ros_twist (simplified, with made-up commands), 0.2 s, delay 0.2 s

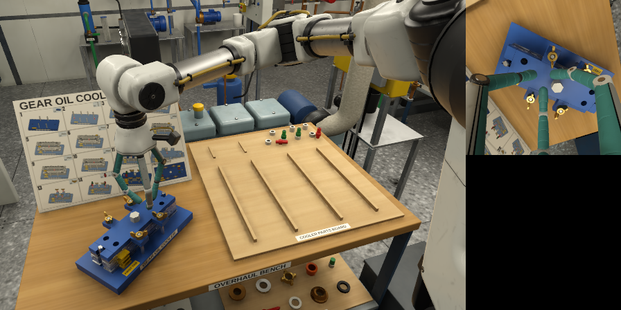R 504 -332 967, 0 0 -100, 47 88 0, 23, tips 0 -18 199, 16 9 200, -16 9 199. Base. Camera 244 213 1483, 9 -82 -56, -99 -12 1

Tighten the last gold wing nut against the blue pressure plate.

twist: {linear: {x: 0.043, y: -0.013, z: -0.002}, angular: {x: 0.01, y: 0.01, z: 1.90}}
gripper: {position: 0.023}
thumb: {thumb_x: 0.000, thumb_y: 0.000, thumb_z: 0.000}
index: {index_x: 0.000, index_y: 0.000, index_z: 0.000}
middle: {middle_x: 0.000, middle_y: 0.000, middle_z: 0.000}
cmd_vel: {linear: {x: 0.000, y: 0.000}, angular: {z: 0.00}}
